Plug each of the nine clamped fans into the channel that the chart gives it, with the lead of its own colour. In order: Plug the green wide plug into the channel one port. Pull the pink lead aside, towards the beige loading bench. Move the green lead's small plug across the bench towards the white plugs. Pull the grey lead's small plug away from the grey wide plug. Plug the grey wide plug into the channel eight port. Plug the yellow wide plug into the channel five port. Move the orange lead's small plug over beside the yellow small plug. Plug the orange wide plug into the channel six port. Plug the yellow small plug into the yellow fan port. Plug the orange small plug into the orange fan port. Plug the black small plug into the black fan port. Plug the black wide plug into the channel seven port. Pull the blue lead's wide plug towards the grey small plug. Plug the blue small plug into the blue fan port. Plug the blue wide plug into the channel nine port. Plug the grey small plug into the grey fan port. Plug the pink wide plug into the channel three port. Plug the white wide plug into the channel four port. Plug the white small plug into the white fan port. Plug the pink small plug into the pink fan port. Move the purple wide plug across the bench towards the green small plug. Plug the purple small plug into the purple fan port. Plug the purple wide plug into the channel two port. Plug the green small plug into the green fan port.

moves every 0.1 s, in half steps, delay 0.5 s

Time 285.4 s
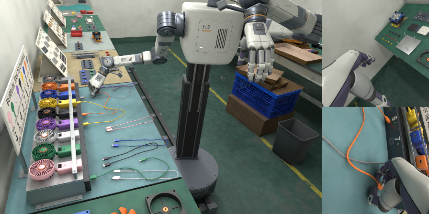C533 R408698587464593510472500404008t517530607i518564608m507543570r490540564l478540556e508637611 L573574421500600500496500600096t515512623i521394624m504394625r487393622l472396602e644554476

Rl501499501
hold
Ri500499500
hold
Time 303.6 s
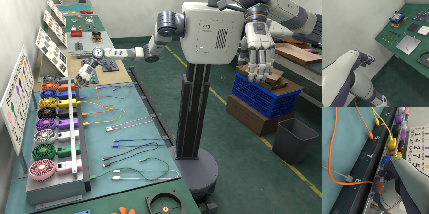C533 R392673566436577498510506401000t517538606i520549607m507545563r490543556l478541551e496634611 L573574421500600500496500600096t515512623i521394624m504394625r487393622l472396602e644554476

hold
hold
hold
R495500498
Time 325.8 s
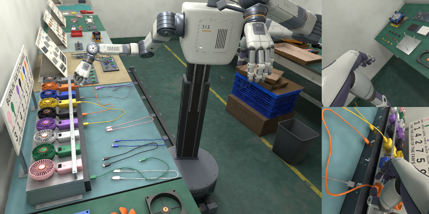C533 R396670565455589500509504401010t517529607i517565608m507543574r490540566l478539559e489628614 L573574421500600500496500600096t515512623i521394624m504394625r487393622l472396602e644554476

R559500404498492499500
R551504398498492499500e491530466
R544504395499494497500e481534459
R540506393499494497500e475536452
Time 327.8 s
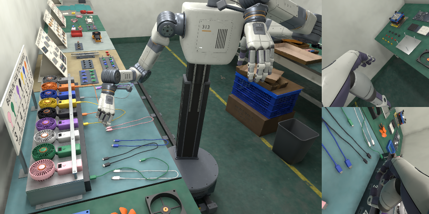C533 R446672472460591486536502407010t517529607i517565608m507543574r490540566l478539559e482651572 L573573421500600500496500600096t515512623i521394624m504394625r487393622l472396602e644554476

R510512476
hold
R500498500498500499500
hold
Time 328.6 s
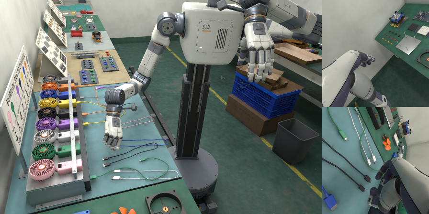C533 R457682447463591482545501411010t517529607i517565608m507543574r490540566l478539559e483654552 L573574421500600500496500600096t515512623i521394624m504394625r487393622l472396602e644554476

R492572499
R495564498500504500500
R495548498e514504497
R496526498
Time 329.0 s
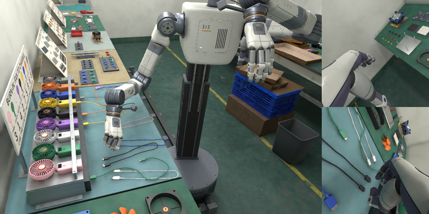C533 R457683447463591482544500410010t517529607i517565608m507543574r490540566l478539559e484654553 L573574421500600500496500600096t515512623i521394624m504394625r487393622l472396602e644554476

hold
R499510502500500500500
hold
hold
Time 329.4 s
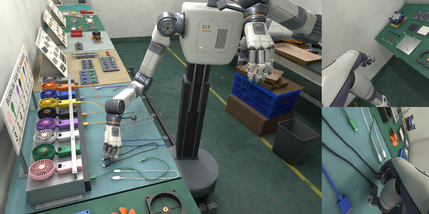C533 R456696447463591483542500409010t517529607i517565608m507543574r490540566l478539559e486655553 L573574421500600500496500600096t515512623i521394624m504394625r487393622l472396602e644554476

Rt500504500i500496501
hold
hold
Rt501503500i501495500
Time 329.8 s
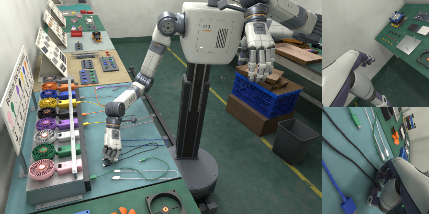C533 R455698446462591482541500409009t517529606i518565607m507543574r490540566l478539559e487655552 L573573421500600500496500600096t515512623i521394624m504394625r487393622l472396602e645554476

hold
Rt500498500
Rt500496500i500496500
Ri500496501
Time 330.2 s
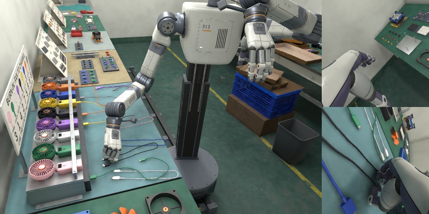C533 R456698446462591482541499409006t517532606i518563607m507543574r490540566l478539559e487655552 L573574421500600500496500600096t515512623i521394624m504394625r487393622l472396602e645554476

hold
Rt500501500i500499500
Rt501506498i501496498m500500498r500500498l501500498
Rt501509496i501493496m500500497r500500497l501500497
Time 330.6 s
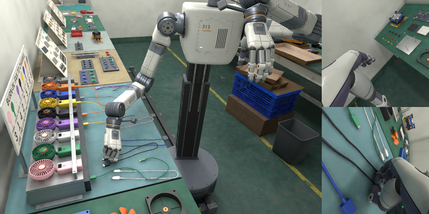C533 R456698446462591482541499409003t517534606i518561607m507543574r490540566l478539559e487655552 L573574421500600500496500600096t515512623i521394624m504394625r487393622l472396602e645554476

Rt501509497i501492497m500500497r500500497
Ri501494498m500500497r500500497l501500497
Rt500503499i500496499m500500497r500500497
Rt500503499i500496499m500500497r500500497l500500498
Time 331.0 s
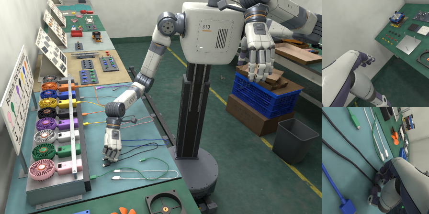C533 R456698446462591482541499409005t517531606i518560607m507543574r490540566l478539559e487655552 L573574421500600500496500600096t515512623i521394624m504394625r487393622l472396602e645554476

R498500504t501504499i501495499m500500497r500500497l500500498
R498490504t500504499i501494499m500500497l500500498
R499476502t500505498i501494498m500500497r500501498l500501498
R500460500t500505498i501494498m500500497r500501498
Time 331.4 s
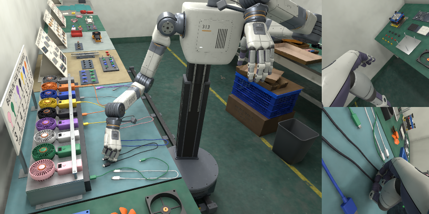C533 R455699446462591482541499409000t518540603i519554604m507543571r490540562l479539556e487655552 L573574421500600500496500600096t515512623i521394624m504394625r487393622l472396602e644554476

R500462500t500503499i500497499l500501499
R500476500t500502500i500498500m500501498r499501499l500501499
Ri500497499
Rt500503499m500501500r500502499l500501500
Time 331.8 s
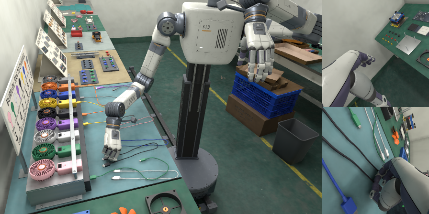C533 R455698447462591483541500409000t518540604i519553606m507543567r490540559l479539553e487655553 L573574421500600500496500600096t515512623i521394624m504394625r487393622l472396602e644554476

hold
Rr500501500
R501496503
R503476512
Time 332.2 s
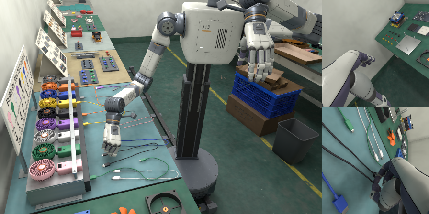C533 R455692447462591483541500409000t518539605i519553607m507544564r490541557l478541552e486655553 L573574421500600500496500600096t515512623i521394624m504394625r487393622l472396602e644554476

R504454526
R503434549500502500500e497498538
R499432572502504501500e498496556
R492444593503504499500t500504498i501496498e500492574
R483462604503504499500t500505497i501495497e499486587
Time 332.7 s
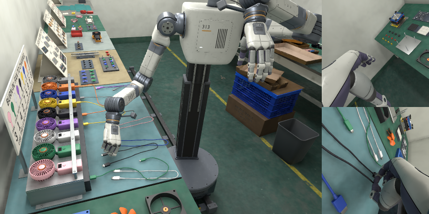C533 R455692447462591483541500409000t518539606i519552607m507545563r490543556l478542552e486655553 L573574421500600500496500600096t515512623i521394624m504394625r487393622l472396602e644554476

R476474610503504499500t500506497i501494497m500501499r500500499e502482595
R470480609502504501500t500507496i501493496l500500499e504476596
R454482600502504501500t501508496i502492496e498472584
R437484590503504499500t501509495i502492495e489468570
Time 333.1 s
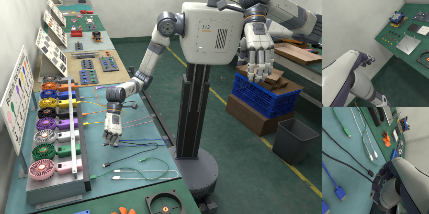C533 R456681455462591483540500408000t518540606i519552607m507545563r490543557l478542552e485654560 L573574420500600500496500600096t515512623i521394624m504394625r487393622l472396602e644554476

R416486572503504499500t500508496i501493496e475468548
R404490561t500506497i500495497e465468531
R399498547502502501500t500504498i501496498
R400502539502502501500
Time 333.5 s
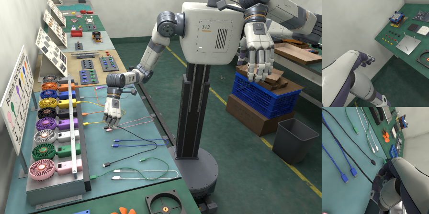C533 R452675475462591485538501407000t518540606i519552607m507545563r490543556l478542551e486651577 L573574421500600500496500600096t515512623i521394624m504394625r487393622l472396602e644554476

R419508526m500499501r500500501l501500501
R441510516500502500500
R471508507
R488504502
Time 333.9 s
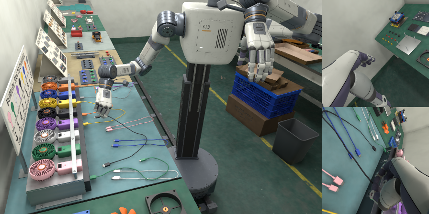C533 R438672490462591487536502407000t518540606i519552608m507545563r490543556l478542551e482645588 L573573421500600500496500600096t515512623i521394624m504394625r487393622l472396602e645554476

hold
R500500500
hold
hold
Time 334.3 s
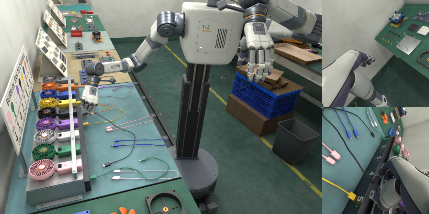C533 R421673496462592488535502406000t518540606i519552608m507545563r490543557l478542551e475641588 L573574421500600500496500600096t515512623i521394624m504394625r487393622l472396602e645554476

hold
hold
hold
hold
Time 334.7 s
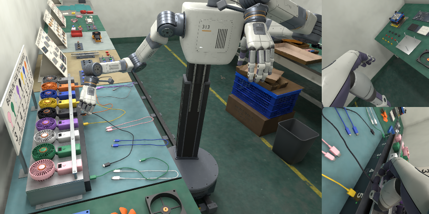C533 R420674496461591488535502406000t518540606i519552608m507544563r490543557l478542552e475641588 L573574421500600500496500600096t515512623i521394624m504394625r487393622l472396602e644554476

R497500507
R493500512
R488500517
R488498517
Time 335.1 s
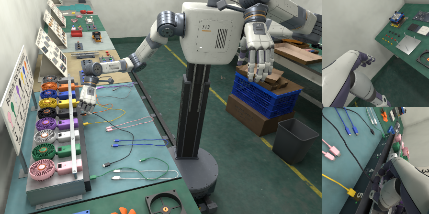C533 R420673496461591488535502406000t518540606i519552608m507544563r490543557l478542552e475641588 L573574421500600500496500600096t515512623i521394624m504394625r487393622l472396602e644554476

R488498519
R489498515
R492500509
R495502502
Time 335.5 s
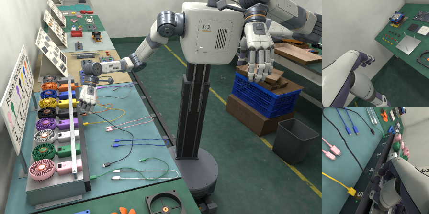C533 R419673498461591488535502406000t518540606i519552608m507544563r490543557l478542552e475640589 L573574421500600500496500600096t515512623i521394624m504394625r487393622l472396602e644554476

R496502498
R497502497
R495502496
R495504496
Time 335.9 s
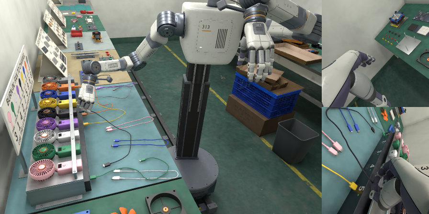C533 R417673501461591488535502406000t518540606i519552608m507544563r490543557l478542552e475639591 L573574421500600500496500600096t515512623i521394624m504394625r487393622l472396602e644554476

R493502497t500505498
R493500497t500506497i501495497
R490500498t500507496i501494496r500500499
R490502498502500501500t500508496i501493496m500501499l500500499
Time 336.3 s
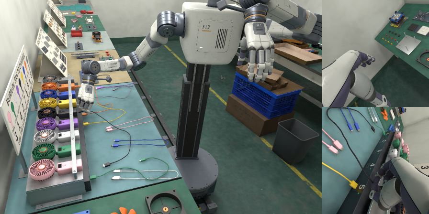C533 R416673501461591488535502406000t518540606i519552608m507544563r490543557l478542552e474639590 L573574421500600500496500600096t515512623i521394624m504394625r487393622l472396602e644554476

R491502496511500505500i501492495
R492502494521500507500t501509495i502491495
R491502496512500503500
R488502497496500498500
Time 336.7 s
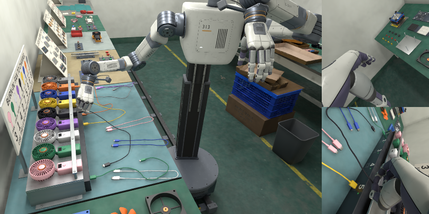C533 R416674500461591488535502406000t518540606i520552608m507544563r490543557l478542552e474639590 L573574421500600500496500600096t515512623i521394624m504394625r487393622l472396602e644554476

hold
hold
hold
hold
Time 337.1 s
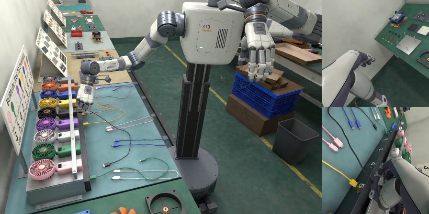C533 R415674500459591493535509407000t518540606i520552608m507545563r490543556l478542551e471638589 L573573421500600500496500600096t515512623i521394624m504394625r487393622l472396602e644554476

R490502498507500503500t501510494i502491494
R489502500515500506500t501511494i502490494
R487500499505500502500
R487500501490500498500
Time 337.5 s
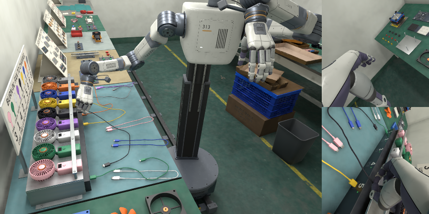C533 R415674500460591492535507407000t518540606i519552608m507545562r490543556l478542551e471638589 L574573421500600500496500600096t515512623i521394624m504394625r487393622l472396602e644554476

R486502503477502492500
R485502504479502493500
R485502500492500499500
R485500495509500504500
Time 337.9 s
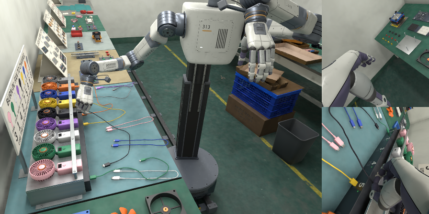C533 R415674500459591496535511407000t518540606i519552608m507545562r490543556l478542551e470637589 L574574421500600500496500600096t515512623i521394624m504394625r487393622l472396602e644554476

R488502493513500506500
hold
hold
R490500498
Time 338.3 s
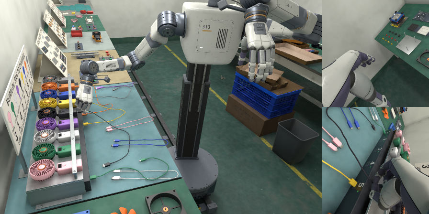C533 R415674501462592488534502406000t518540606i520552608m507545562r490543556l478542551e473639590 L574573421500600500496500600096t515512623i521394624m504394625r487393622l472396602e644554476

hold
R490500498504500502500
R491500496513500506500
R489500495
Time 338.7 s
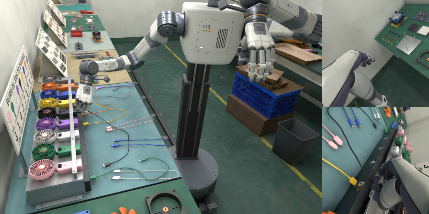C533 R414674501460591492535507406000t518540606i520552608m507545562r490543556l478542551e471638589 L573574421500600500496500600096t515512623i521394624m504394625r487393622l472396602e644554476

R489500495498500499500
R487502499483500495500
R486502503475500491500e525518498
R484502502e517514496
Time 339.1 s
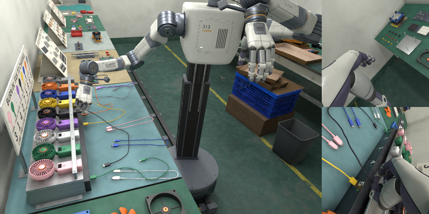C533 R414674501460591492535507406000t518540606i520552608m507545562r490543556l478542551e471638589 L574573421500600500496500600096t515512623i521394624m504394625r487393622l472396602e644554476

R486504498502502501500
R485502494513502506500
hold
hold
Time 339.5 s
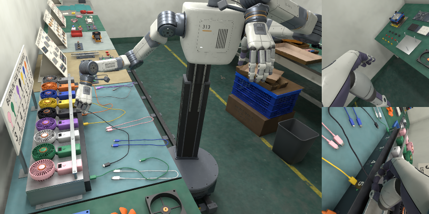C533 R414674500460591493535508407000t518540606i520552608m507545562r490543556l478542551e470637589 L574574421500600500496500600096t515512623i521394624m504394625r487393622l472396602e644554476

hold
hold
R484504497
hold
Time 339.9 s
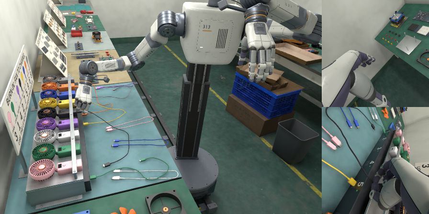C533 R414674500461591490535505406000t518540606i520552608m507545562r490543556l478542551e472638588 L574574421500600500496500600096t515512623i521394624m504394625r487393622l472396602e644554476

hold
R492500499
R500500500
R503500499
R501500498
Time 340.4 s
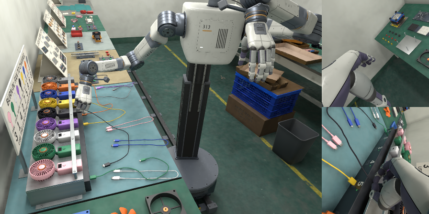C533 R413674500460591492534506406000t518540606i520552608m507545562r490543556l478542551e471638588 L574573421500600500496500600096t515512623i521394624m504394625r487393622l472396602e644554476

R496502498
R492502499
R490502498
hold
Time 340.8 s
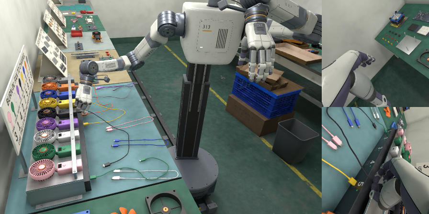C533 R414674501460591492534506406000t518540606i520552608m507545562r490543556l478542551e472638589 L574574421500600500496500600096t515512623i521394624m504394625r487393622l472396602e644554476

hold
R496500498
R500500500
Rt501506496i501495496m500499503r500499502l500499501
